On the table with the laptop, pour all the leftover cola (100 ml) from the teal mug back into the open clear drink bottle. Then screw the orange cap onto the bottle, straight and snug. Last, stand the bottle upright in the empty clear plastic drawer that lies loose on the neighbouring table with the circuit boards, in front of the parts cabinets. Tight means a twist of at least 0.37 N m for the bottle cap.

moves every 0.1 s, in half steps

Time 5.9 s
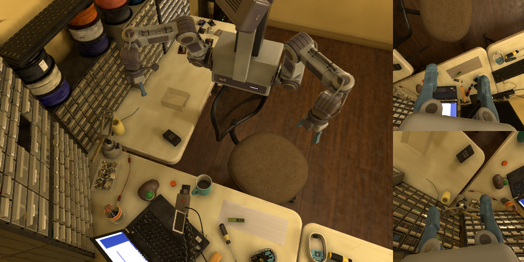C557 R434711443500600499549499413072e486656470 L601707378498600498547500412072e589653437

hold
R500494500 L500494500
R500480500e499482502 L500480500e502482501
R500462500e499464502 L500462500e502464501
R500448500e499448502 L500448500e502448501
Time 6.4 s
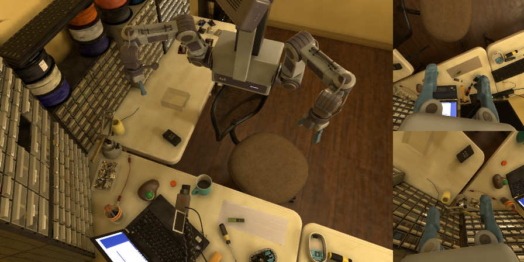C557 R434708443500600499549499413072e486654470 L601704378498600498547499412072e590651437

R500442500e500444500 L500442500e502444501
R500448500e502446496 L500448500e496444498
R500464500e502460494 L500464500e494460498
hold
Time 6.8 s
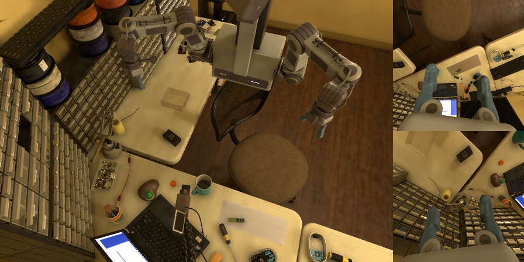C557 R434700443500600499549499413072e486646470 L601696378498600498547500412072e590643437

R500494500 L500494500
hold
hold
B501500499
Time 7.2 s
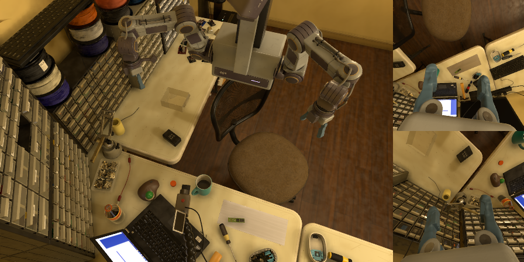C557 R434699443500600499549499413072e486645470 L601695378498600498547500412072e589642437

B508498497
B519496492
B531494487
B542492483
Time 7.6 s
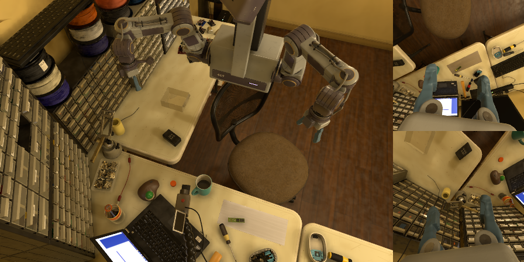C557 R429699439500600499548499412072e482645465 L594695371498600498545500411072e584642430

B551489479
B558487476
B563486474
B565486473
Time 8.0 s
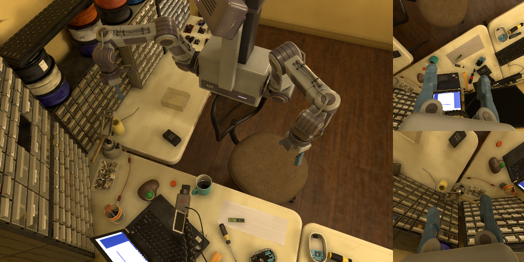C557 R412699428500600499541499409072e467645450 L573695349498600499539500408072e566642408

B564487473
B561487475
B557488477
B550489479
